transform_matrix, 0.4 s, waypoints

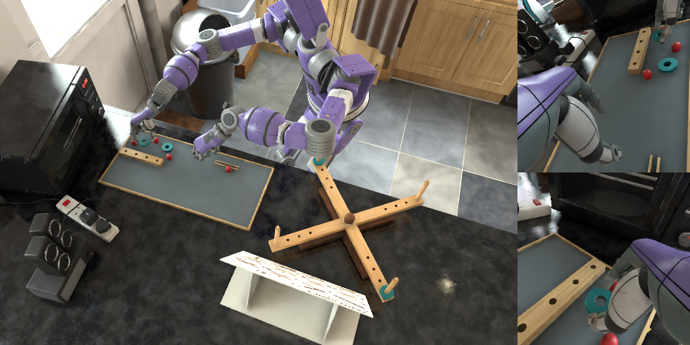R 730 -127 49, 20 37 -91, 88 -48 0, 23, tips 15 19 124, 15 71 125, 7 44 63, -10 41 56. L 564 105 117, -2 -8 -100, -99 17 0, 33, tips 15 -14 124, 15 -79 126, 7 -44 74, -10 -40 66. Base. Camera 862 993 1345, -28 -49 -82, -87 49 1
right matrix: 0.438 0.875 0.203 0.730 0.794 -0.483 0.368 -0.127 0.421 0.000 -0.907 0.049; gripper: 0.023; thumb: 0.015 0.019 0.124; index: 0.015 0.071 0.125; middle: 0.007 0.044 0.063; ring: -0.010 0.041 0.056
left matrix: -0.169 -0.986 -0.015 0.564 -0.982 0.169 -0.082 0.105 0.083 0.001 -0.997 0.117; gripper: 0.033; thumb: 0.015 -0.014 0.124; index: 0.015 -0.079 0.126; middle: 0.007 -0.044 0.074; ring: -0.010 -0.040 0.066
base: 0.000 0.000 0.000

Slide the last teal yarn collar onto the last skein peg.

right matrix: 0.331 0.931 0.154 0.665 0.842 -0.366 0.397 -0.141 0.426 -0.001 -0.905 0.089; gripper: 0.008; thumb: 0.016 0.033 0.122; index: 0.017 0.059 0.123; middle: 0.007 0.045 0.063; ring: -0.011 0.043 0.055
left matrix: -0.160 -0.986 -0.040 0.608 -0.955 0.164 -0.246 0.019 0.249 -0.001 -0.968 0.089; gripper: 0.032; index: 0.014 -0.079 0.126
